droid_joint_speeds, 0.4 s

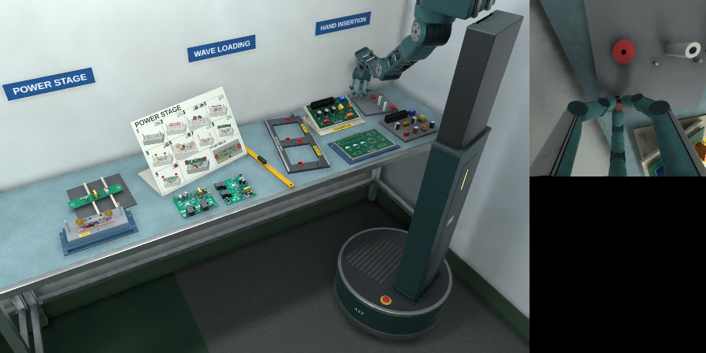R joints 33 38 48 -24 -52 -140, 530 -333 42, 0 0 -100, -45 89 0, 11, tips 0 -12 152, 13 7 152, -13 8 152. Torso joints 741. Base. Camera -585 1440 1145, 56 -55 -62, -71 -71 -1

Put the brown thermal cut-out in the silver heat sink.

[0.09, -0.30, 0.97, -0.25, -0.94, 0.42, 1.00, 0.000, 0.002, -0.002, -0.006, -0.002, -0.004, 0.005, -0.001, -0.004, 0.000, 0.000, 0.000, 0.000]
